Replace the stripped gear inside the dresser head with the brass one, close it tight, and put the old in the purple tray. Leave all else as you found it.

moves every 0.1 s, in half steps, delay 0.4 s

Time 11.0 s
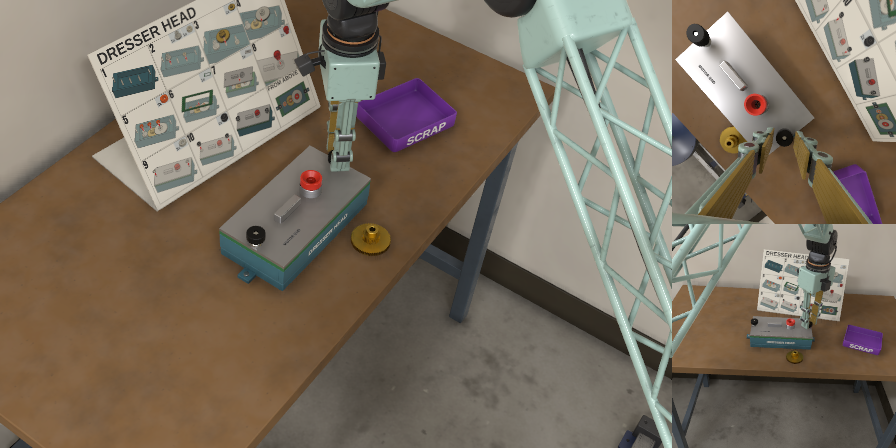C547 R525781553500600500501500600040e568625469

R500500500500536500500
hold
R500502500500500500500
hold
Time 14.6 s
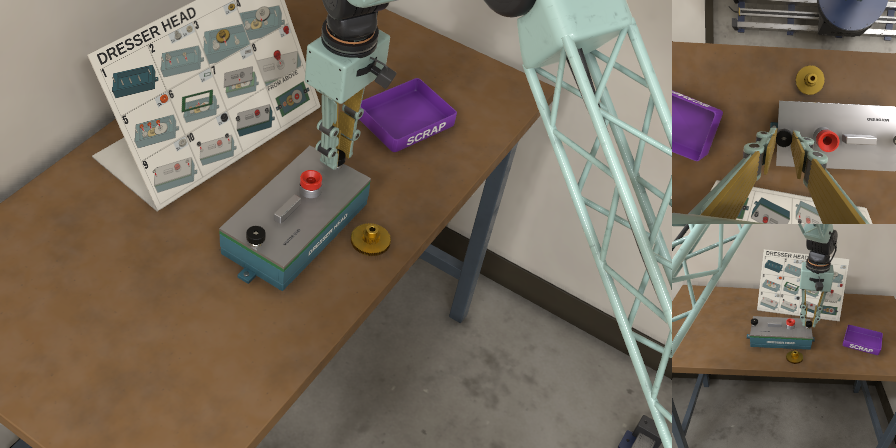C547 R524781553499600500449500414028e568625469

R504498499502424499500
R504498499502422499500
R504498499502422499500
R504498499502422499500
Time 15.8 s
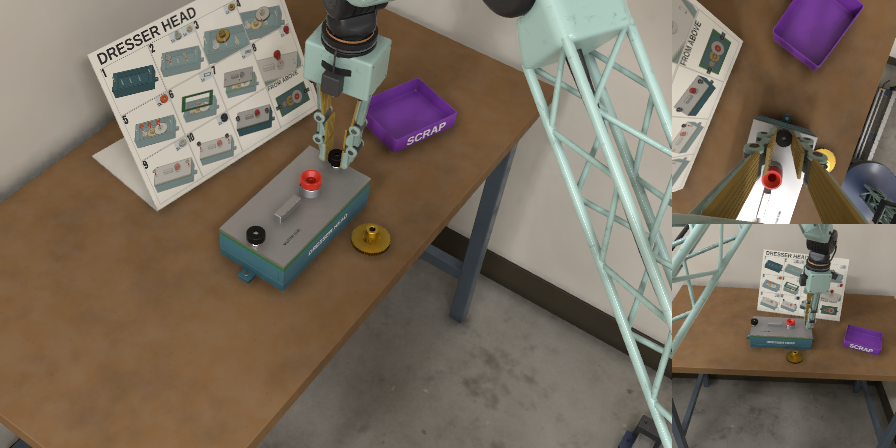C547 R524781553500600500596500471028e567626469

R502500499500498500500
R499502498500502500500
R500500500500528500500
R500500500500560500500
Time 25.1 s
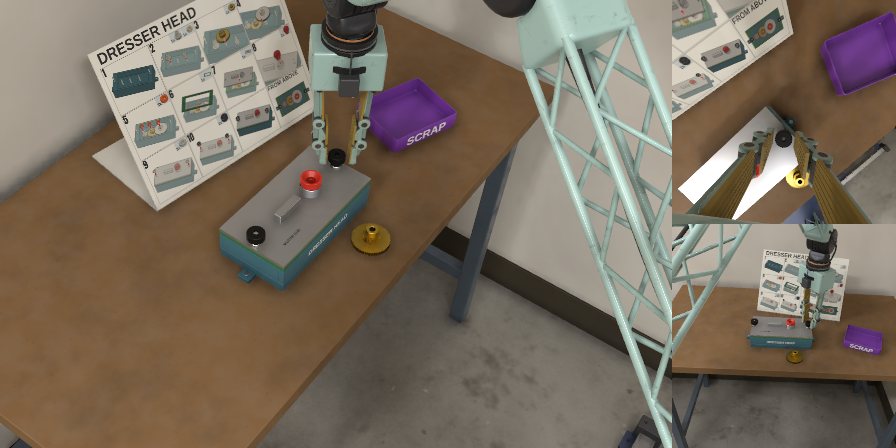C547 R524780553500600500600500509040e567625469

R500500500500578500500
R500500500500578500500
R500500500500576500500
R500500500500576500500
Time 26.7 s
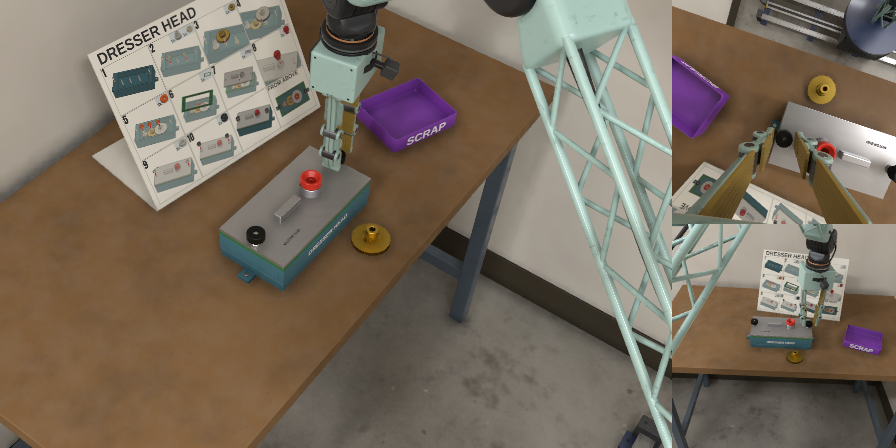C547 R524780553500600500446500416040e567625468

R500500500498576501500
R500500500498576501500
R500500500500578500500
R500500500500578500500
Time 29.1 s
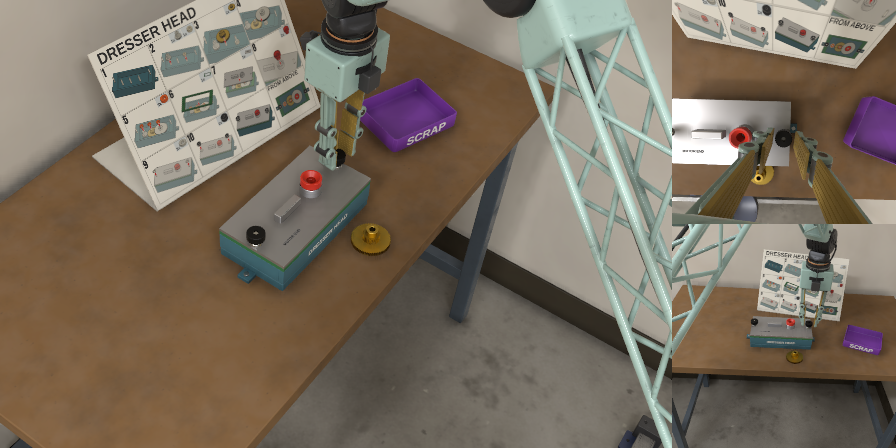C547 R524780553500600500565500576040e567625469

hold
R500500500500478500500
R500500500500446500500
R500500500500428500500
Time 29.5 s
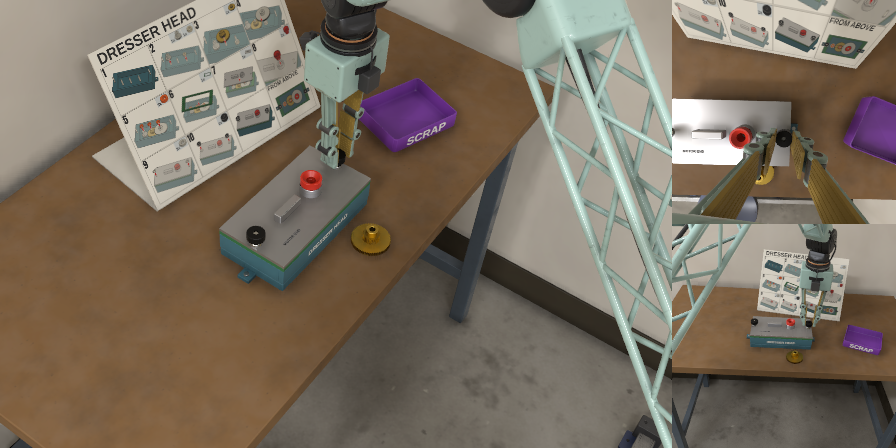C547 R524780553500600500565500576028e567625469

R500500500500422500500
R500500500500422500500
R500500500500424500500
R500500500500424500500
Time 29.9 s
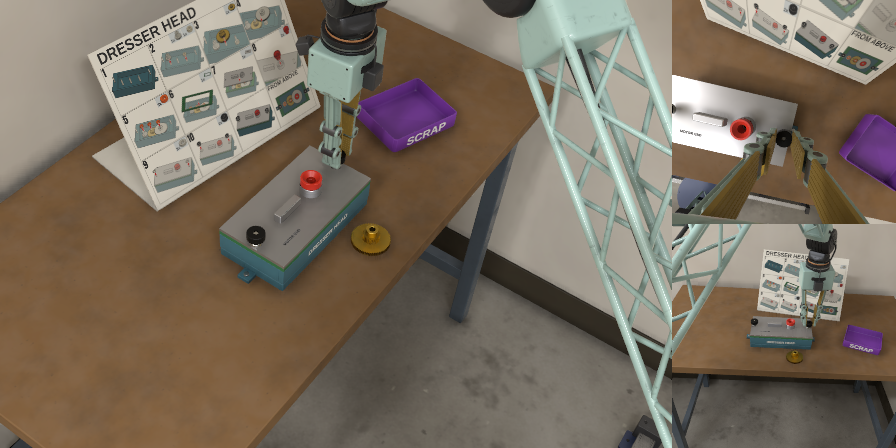C547 R524780553500600500535500594028e567625469

R500500500500422500500
R500500500500422500500
R500500500500424500500
R500500500500424500500
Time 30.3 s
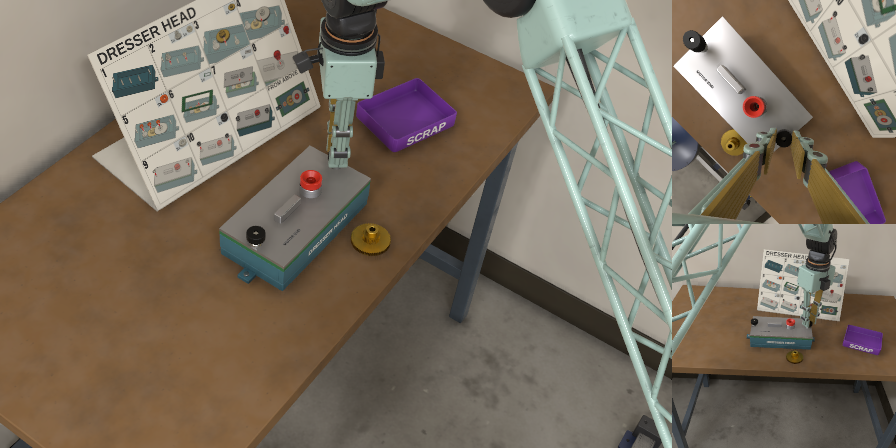C547 R524780553500600500476500597028e567625469

R500500500500422500500
R500500500500422500500
R500500500500422500500
R500500500500424500500
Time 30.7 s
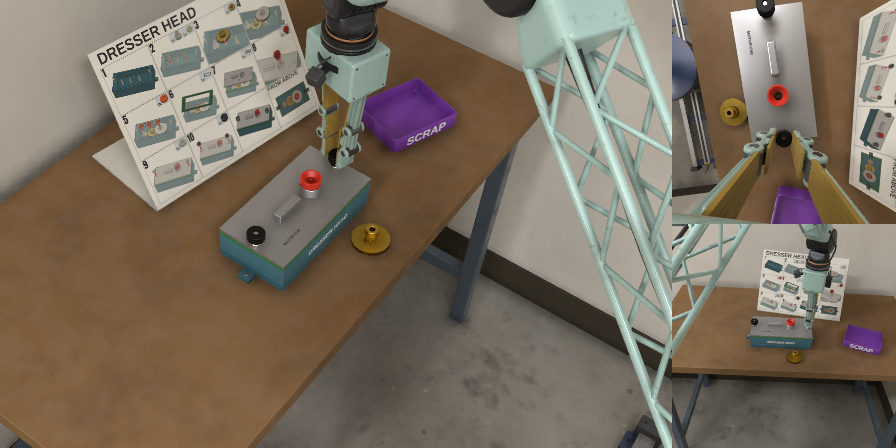C547 R524780553500600500425500566028e567625468

R500500500500424500500
R500500500500422500500
R500500500500422500500
R500500500500424500500
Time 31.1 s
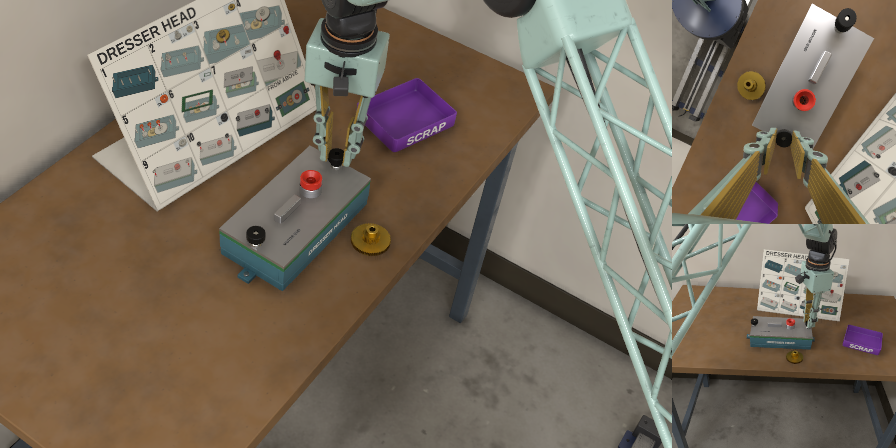C547 R524780553500600500401500511028e567625468

R500500500500424500500
R500500500500422500500
R500500500500422500500
R500500500500424500500
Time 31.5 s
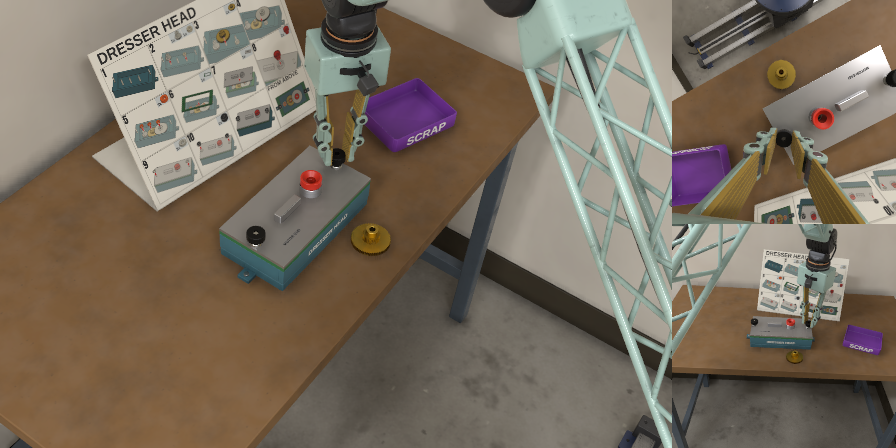C547 R524780553500600500412500453028e567625468

R500500500500424500500
R500500500500422500500
R500500500500422500500
R500500500500424500500
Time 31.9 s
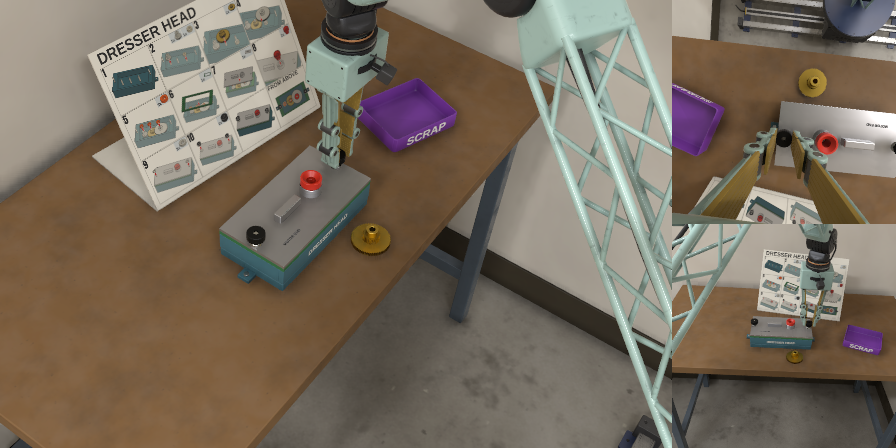C547 R524780553500600500454500411028e567625468

R500500500500424500500
R500500500500422500500
R500500500500422500500
R500500500500424500500
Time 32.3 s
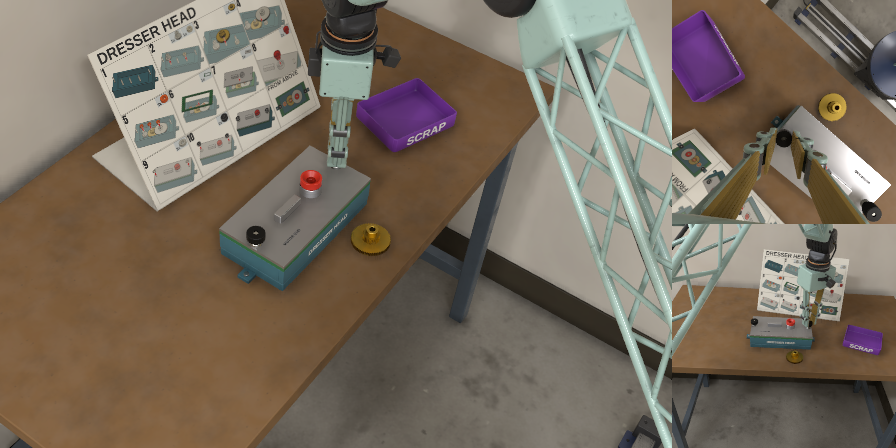C547 R524780553500600500512500401028e567625469

R500500500500422500500
R500500500500422500500
R500500500500424500500
R500500500500424500500
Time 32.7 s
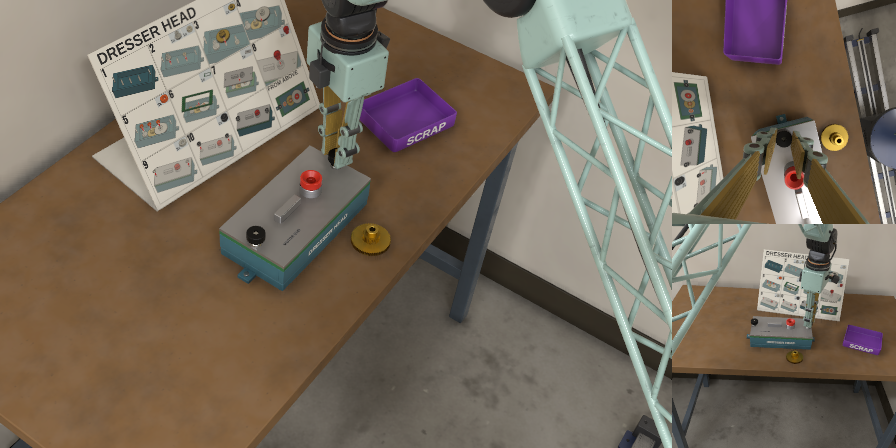C547 R524780553500600500567500425028e567625468

R500500500500422500500
R500500500500432500511
R500500500500464500500
R500500500500490500500
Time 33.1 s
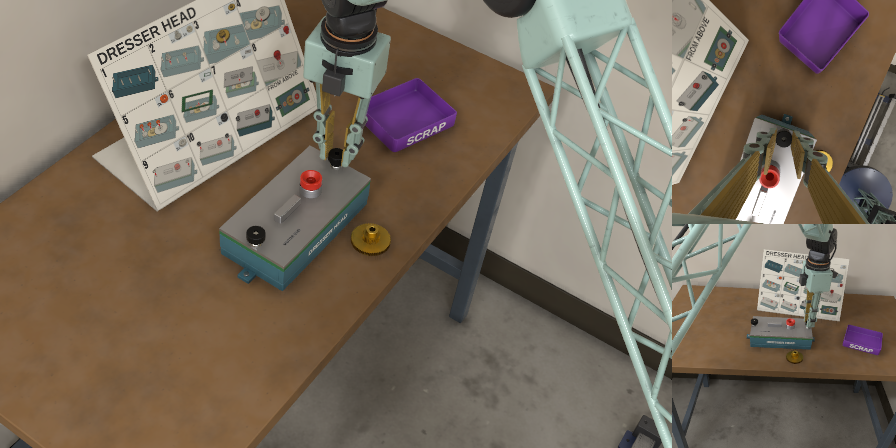C547 R524780553500600500597500476028e567625468

hold
R500500500500510500500
R500500500500540500500
R500500500500568500500
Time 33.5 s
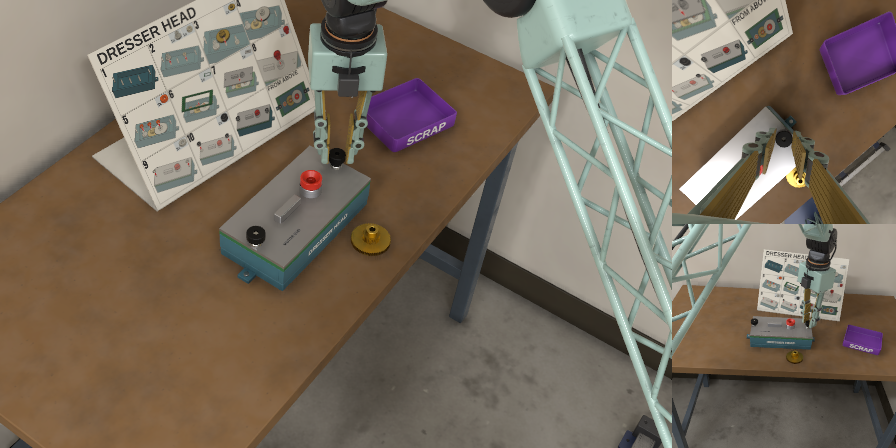C547 R524780553500600500600500509040e567625468

R500500500500578500500
R500500500500578500500
R500500500500578500500
R500500500500578500500
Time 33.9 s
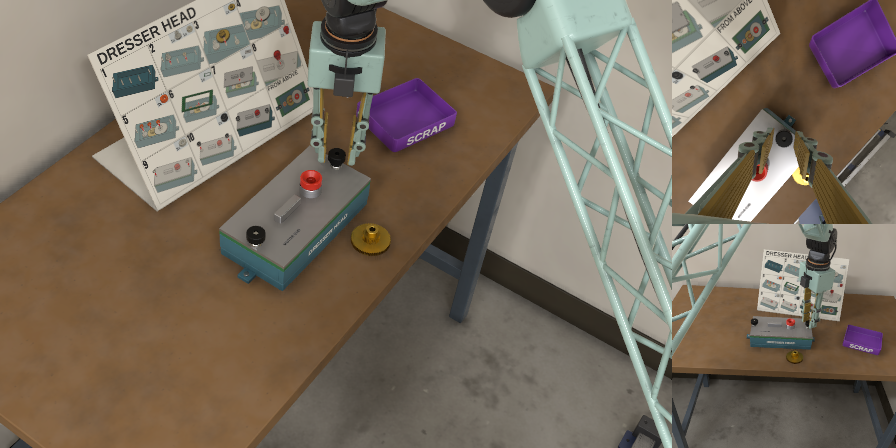C547 R524780553500600500598500480040e567625468

R500500500500578500500
R500500500500576500500
R500500500500576500500
R500500500500576500500
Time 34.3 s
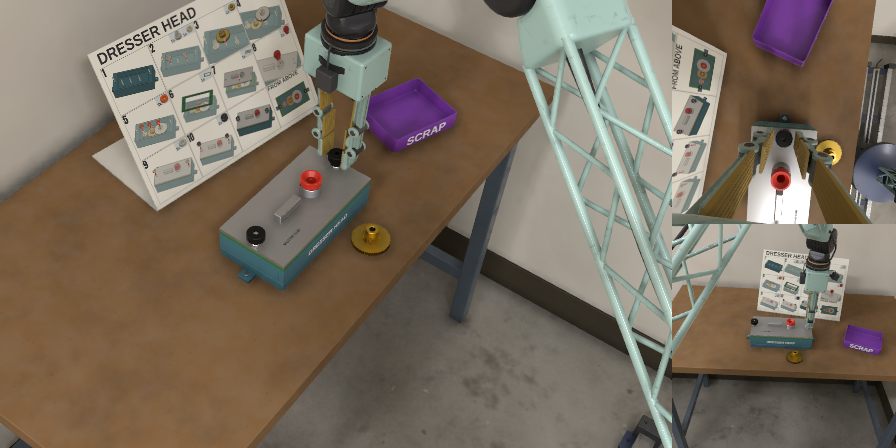C547 R524780553500600500569500427040e567625468

R500500500500578500500
R500500500500576500500
R500500500500576500500
R500500500500578500500
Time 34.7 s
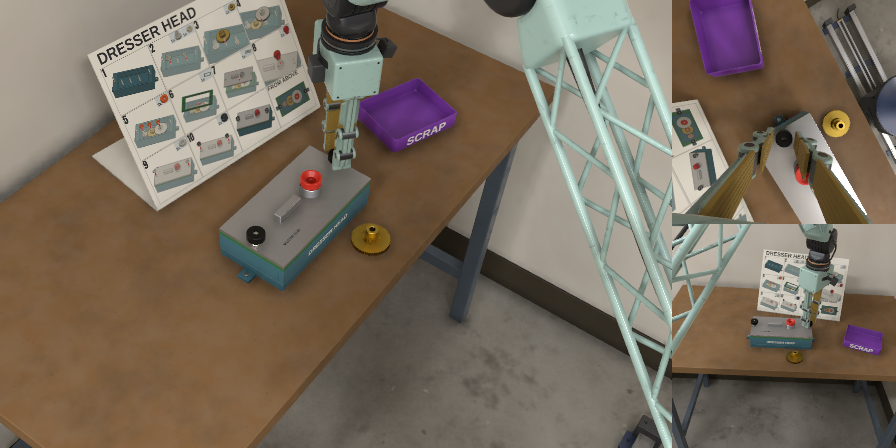C547 R524780553500600500515500401040e568625468

R500500500500578500500
R500500500500576500500
R500500500500576500500
R500500500500576500500
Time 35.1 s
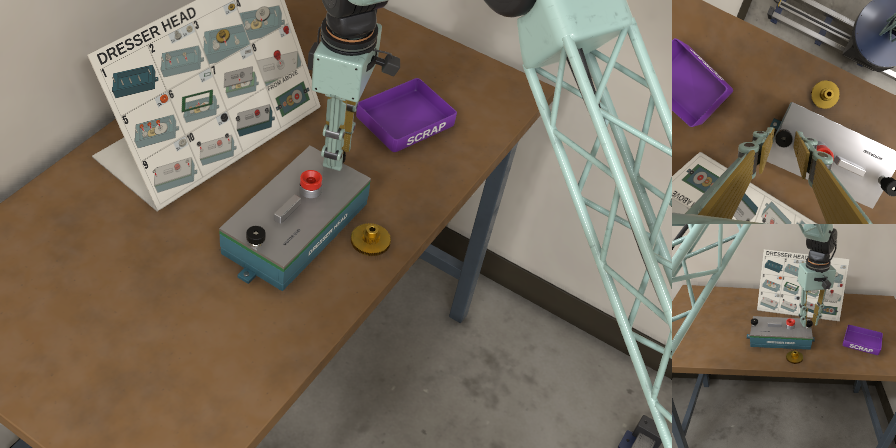C547 R524780553500600500456500410040e568625468

R500500500500576500500
R500500500500578500500
R500500500500578500500
R500500500500576500500
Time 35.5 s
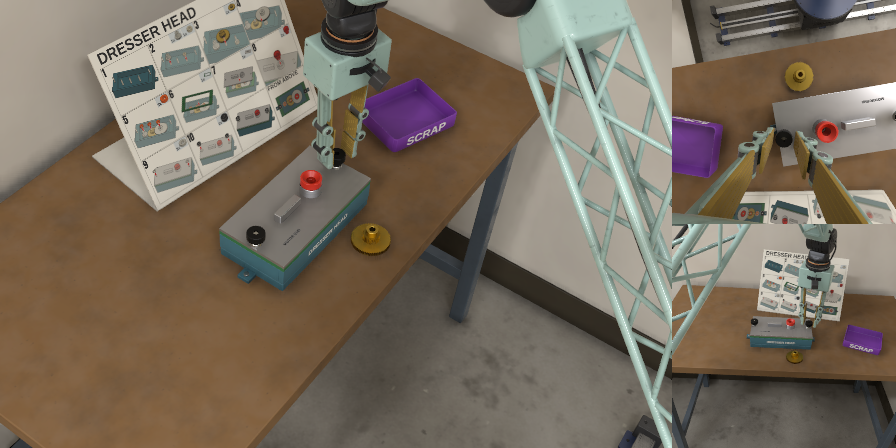C547 R524780553500600500413500450040e567625468

R500500500500576500500
R500500500500578500500
R500500500500576500500
R500500500500576500500
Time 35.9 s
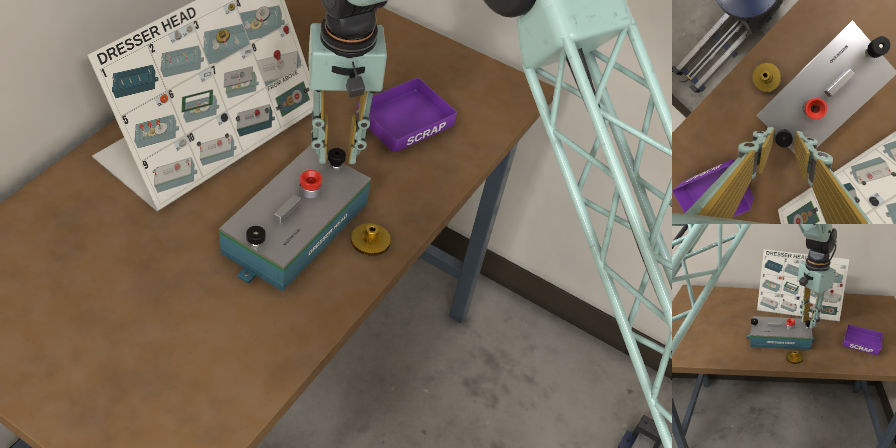C547 R524780553500600500400500509040e567625468

R500500500500576500500
R500502500501576502500
R500502500501578502500
R500500500500578500500
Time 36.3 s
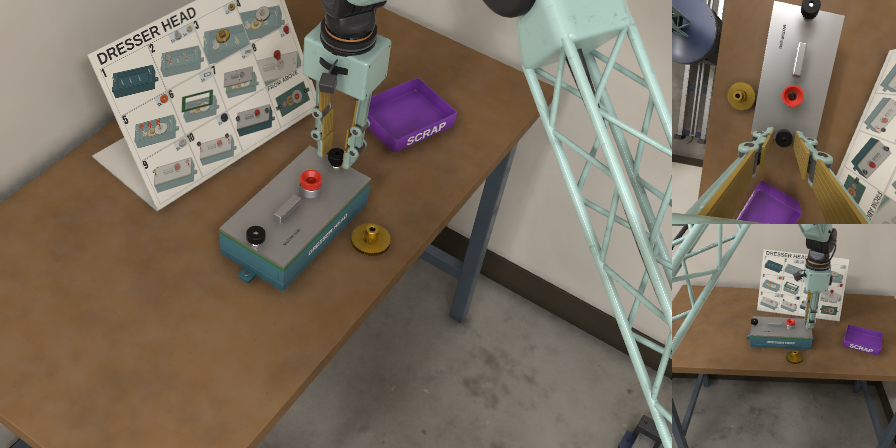C547 R524780553500600500423500564040e567625468

R498498501498576501500
R500500500500576500500
R500500500500578500500
R500500500500576500500
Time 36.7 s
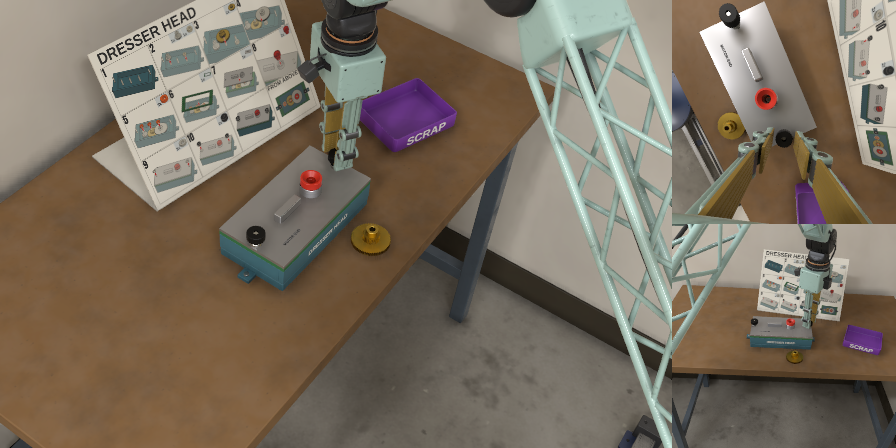C547 R524780553500600500473500596040e567625468

R501500502500576500500
R500500500500576500500
R499500498500550500500
R500500500500518500500
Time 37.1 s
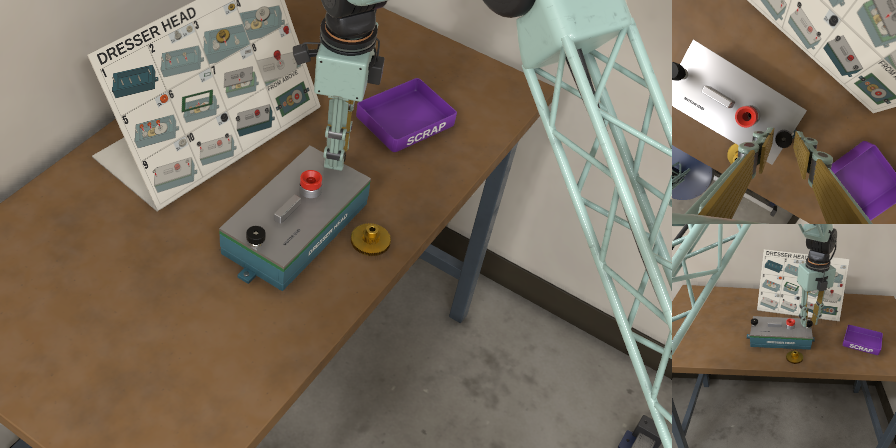C547 R524780553500600500532500595040e567625468

R500500500
hold
R500500500500498500478
R500500500
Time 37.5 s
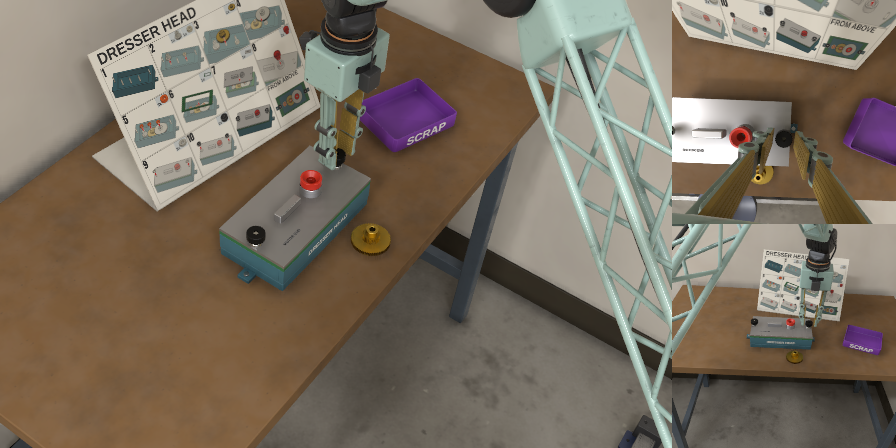C547 R524780553500600500565500576040e567625468

hold
hold
hold
hold
R500500500500498500500
